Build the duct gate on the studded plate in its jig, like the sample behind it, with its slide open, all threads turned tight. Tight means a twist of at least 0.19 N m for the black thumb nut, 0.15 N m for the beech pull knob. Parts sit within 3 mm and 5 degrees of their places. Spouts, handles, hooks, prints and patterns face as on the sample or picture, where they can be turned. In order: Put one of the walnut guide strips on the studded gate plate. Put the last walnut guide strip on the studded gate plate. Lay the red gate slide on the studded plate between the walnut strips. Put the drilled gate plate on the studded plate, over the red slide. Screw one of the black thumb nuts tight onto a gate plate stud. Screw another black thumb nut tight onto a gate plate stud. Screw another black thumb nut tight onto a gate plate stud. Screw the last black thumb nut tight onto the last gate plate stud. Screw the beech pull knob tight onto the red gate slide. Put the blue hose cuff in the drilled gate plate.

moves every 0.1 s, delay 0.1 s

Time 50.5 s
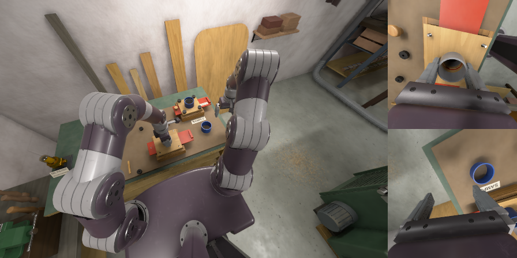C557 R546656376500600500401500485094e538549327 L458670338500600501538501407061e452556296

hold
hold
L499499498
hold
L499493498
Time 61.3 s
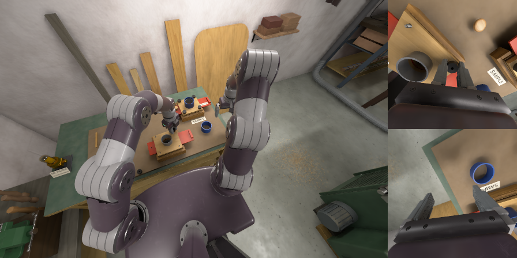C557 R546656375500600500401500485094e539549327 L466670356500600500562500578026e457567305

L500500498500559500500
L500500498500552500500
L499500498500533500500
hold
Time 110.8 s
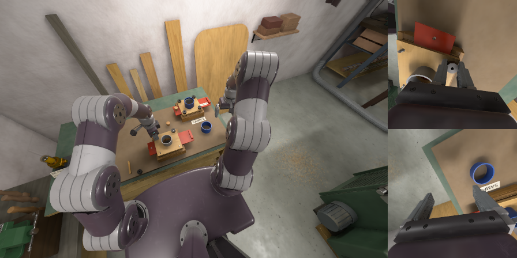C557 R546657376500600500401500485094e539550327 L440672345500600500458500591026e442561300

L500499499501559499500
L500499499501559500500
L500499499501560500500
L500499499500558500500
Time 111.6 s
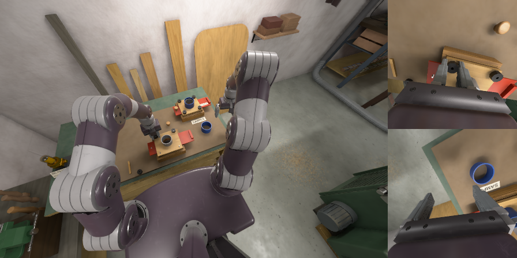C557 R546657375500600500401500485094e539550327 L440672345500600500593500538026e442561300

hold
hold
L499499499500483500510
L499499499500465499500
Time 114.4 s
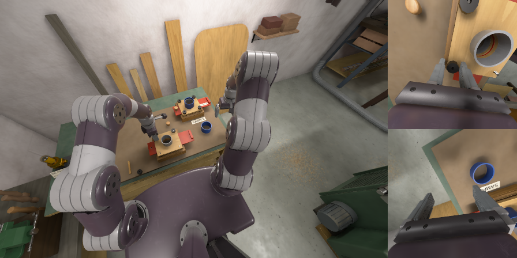C557 R546657375500600500401500485094e539550327 L440672345500600500549500413036e442561300

L499499499500447500500
L500500499500457500500
L500500499501474500500
hold
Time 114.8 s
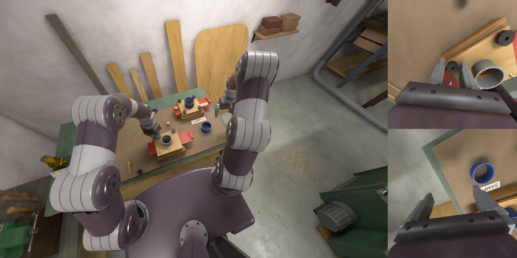C557 R546657375500600500401500485094e539550327 L440672345500600500595500470036e442561300

hold
hold
L499499499500517500464
L499499499500535500500
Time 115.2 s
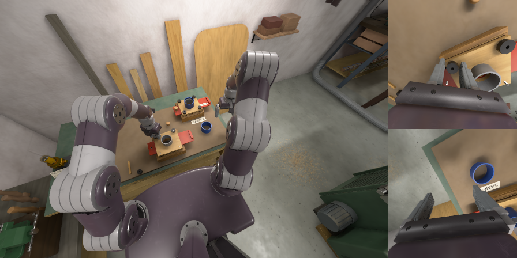C557 R546657375500600500401500485094e539550327 L440672345500600501598500478036e442561299

L500499499500549500500
L499499499500555500500
L499499499500559500500
L499499499500559500500
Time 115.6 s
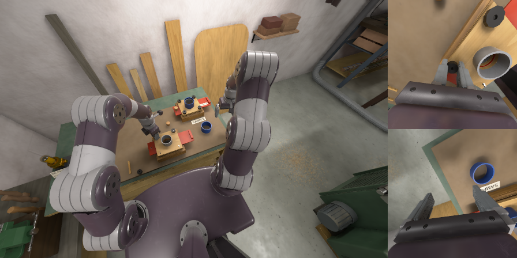C557 R546657375500600500401500485094e539550327 L440672345500600500566500425025e442561300

L499499499500560500500
L499499499501559500500
L499499499501559500500
L499499499501560500500
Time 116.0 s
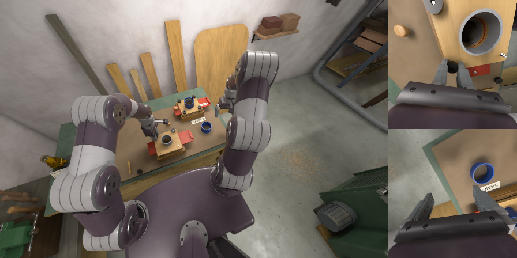C557 R546657375500600500401500485094e538550327 L440672345500600500486500401025e442561300

L499499500501560500500
L499499500501560500500
L500499500501559500500
L500499500501559500500
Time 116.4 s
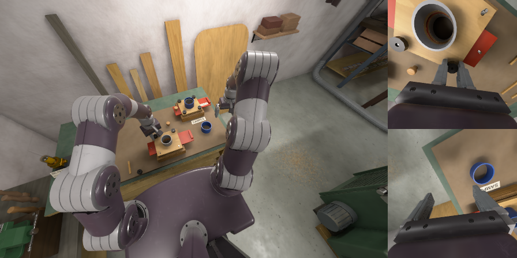C557 R546657376500600500401500485094e538550327 L440672345500600499416500446025e442562300

L500499500501560500500
L500499500501560500500
L500499500501560500500
L500499500501560500500
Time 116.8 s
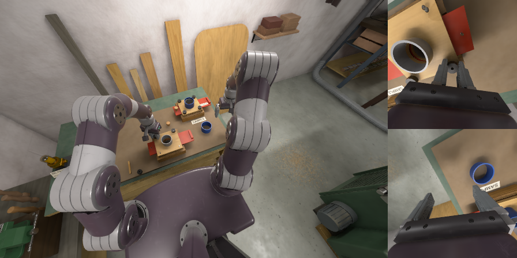C557 R546657376500600500401500485094e539550327 L440672345500600499404500528025e442562300

L500499500501560499500
L500499500501560499500
L500499500501560499500
L500499500501560500500
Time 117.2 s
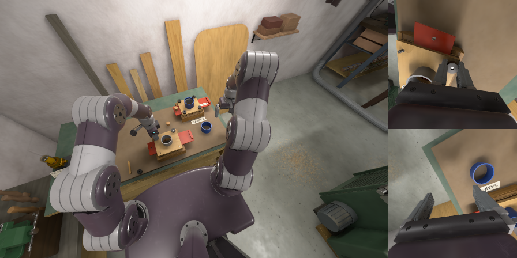C557 R546657376500600500401500485094e539550327 L440672345500600500459500591025e442562300

L500499499501559500500
L500499499501560500500
L500499499501559500500
L500499499501558499500
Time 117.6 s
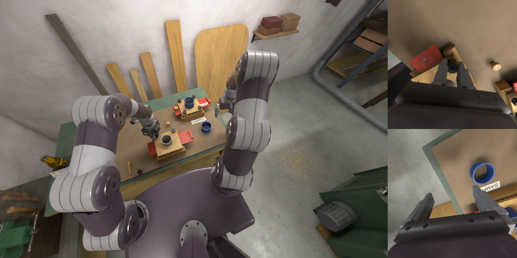C557 R546657375500600500401500485094e539550327 L440672345500600500543500590025e442562300

L500499499501552499500
L500499499501543500500
L500499499500526499500
hold
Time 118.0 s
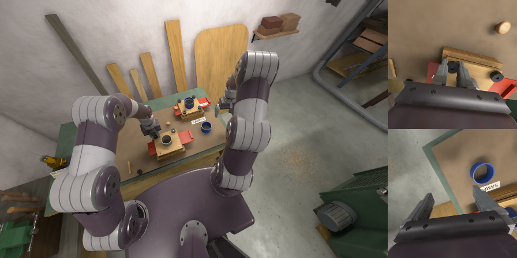C557 R546657375500600500401500485094e539550327 L440672345500600500593500538025e442562299

hold
hold
L499499499500484499510
L499499499500466499500
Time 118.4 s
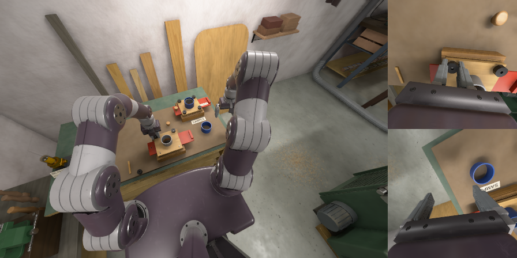C557 R546657375500600500401500485094e539550327 L440672345500600500596500529025e442562300

L499499499500452499500
L500499498500445500500
L500499498500442500500
L500500499500442500500
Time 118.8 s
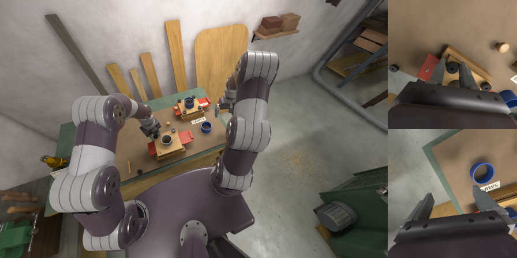C557 R546657375500600500401500485094e539550327 L440672345500600500561500579035e442562299

L499500499500441499500
L500499499500442499500
L500499498500441500500
L500499498500441500500
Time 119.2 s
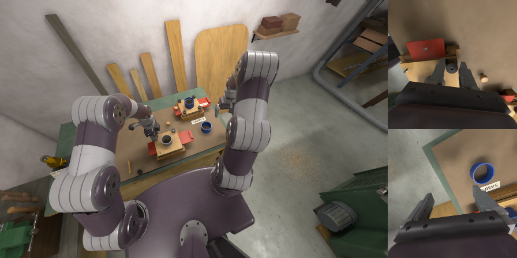C557 R546657375500600500401500485094e539550327 L440672345501600500481500598035e442562299

L499499499500441500500
L499499499500443499500
L499500499500449499500
L500500499500458499500
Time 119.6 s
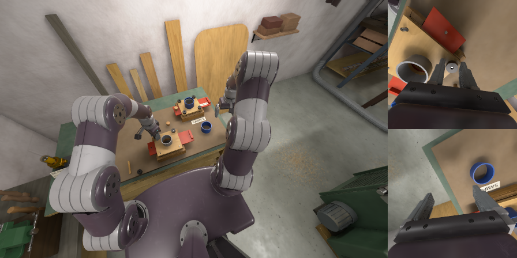C557 R546657375500600500401500485094e539550327 L440672345500600501414500551035e442561299

L500499499500475500500
hold
L499499498500499500500
hold
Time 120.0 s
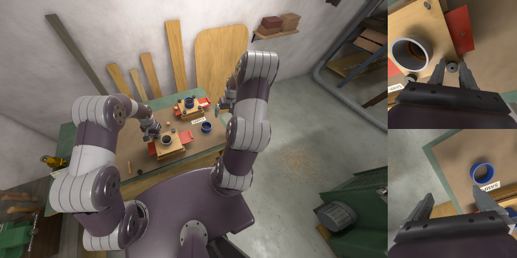C557 R546657375500600500401500485094e539550327 L440672345500600501401500514035e442561299

hold
hold
L500499499500516500465
L500499499500534500500
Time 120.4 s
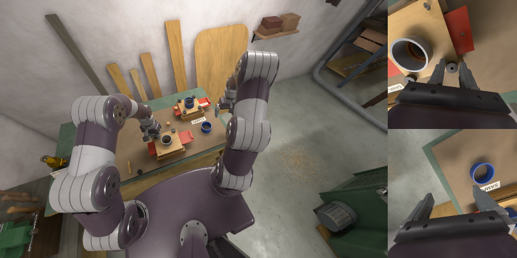C557 R546657375500600500401500485094e539550327 L440672345500600500401500514035e442561299

L500499499500547500500
L499499499500554500500
L499499499500558500500
L499499499501559500500
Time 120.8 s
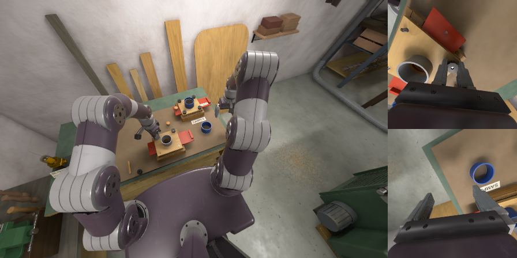C557 R546657375500600500401500485094e539550327 L440672345500600500427500568025e442562300

L499499499501559500500
L499499499501556501500
L499499499500483500500
hold
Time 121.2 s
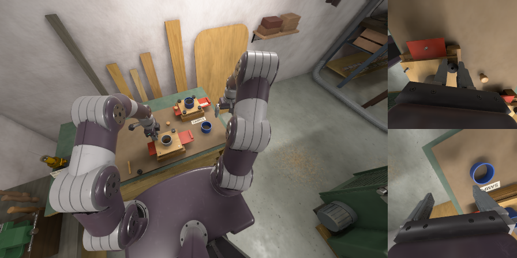C557 R546657375500600500401500485094e538550327 L440672345501600500500500600025e442562300

hold
L499499499500499500500
hold
L500499499500503500500
L500499499500512500500
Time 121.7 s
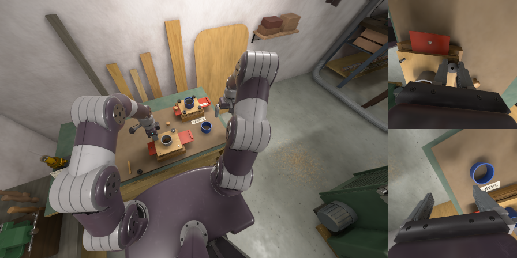C557 R546657375500600500401500485094e539550327 L440672345501600500467500595025e442562300

L500499499500517500500
L499499499500512500500
hold
L499499499500502500500
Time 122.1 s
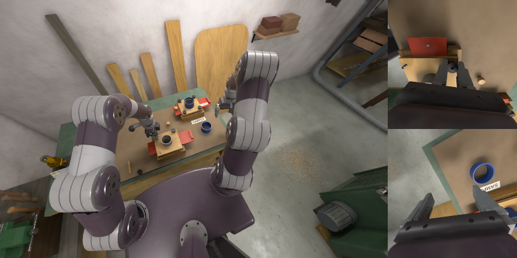C557 R546657375500600500401500485094e539550327 L440672345501600500483500598025e442562300

hold
L499499499500506500500
L499499499500518500500
L499499499500524500500
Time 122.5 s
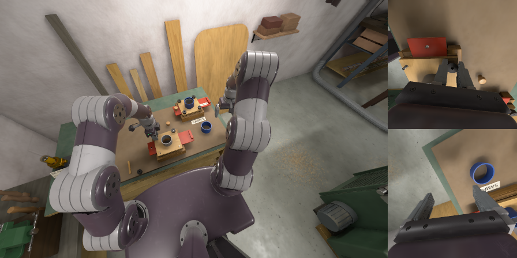C557 R546657375500600500401500485094e538550327 L440672345501600500486500599025e442562300

L499499499500517500500
hold
hold
L499499499500502500515
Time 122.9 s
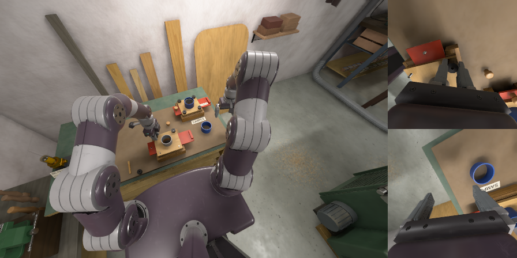C557 R546657376500600500401500485094e538550327 L440672345501600500507500600025e442562300

hold
hold
hold
hold
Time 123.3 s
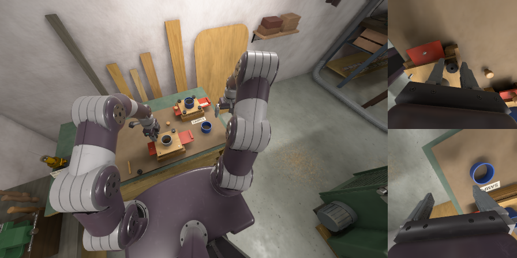C557 R546657375500600500401500485094e539550327 L440672345501600500508500600040e442562300

L500492498
L499483498
L494470495501498500500
L486462490500494500500
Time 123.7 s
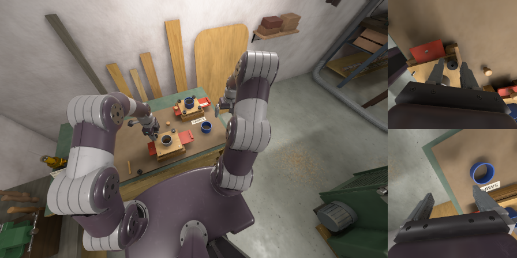C557 R546657375500600500401500485094e539550327 L440667345501600500508500600040e442560298

L473470481500482500500
L461487473499467500500
L454503469499457500500
L453512469499453500500
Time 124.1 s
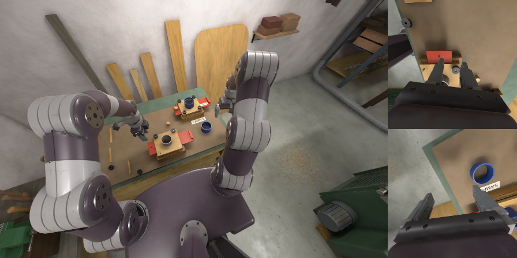C557 R546657376500600500401500485094e538550327 L428658337501600500476500597040e437551289

L453516468499451500500
L454517468499451501500
L455517468500452501500
L455517468500452501500
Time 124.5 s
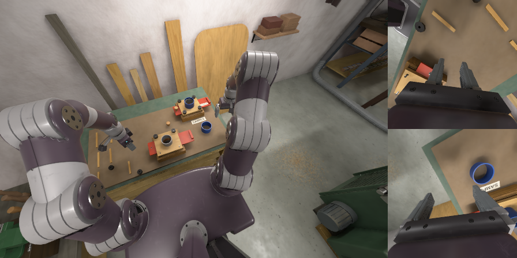C557 R546657376500600500401500485094e539550327 L409665324501600500420501560040e427552285

L454517468499451501500
L454518468499451500500
L457517471500458501500
L462515474500466501500
